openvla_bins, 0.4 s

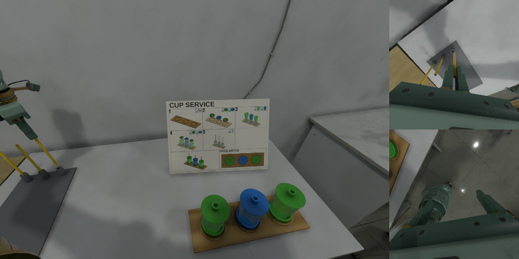R 399 273 152, 1 80 60, 87 29 -40, 102. L -542 17 512, 2 79 61, 84 32 -44, 7. Base. Head 27 37. Camera 545, 0 -80 -60

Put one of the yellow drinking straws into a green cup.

128 128 128 128 128 128 236 193 125 112 126 126 126 15 128 128 128 128 128
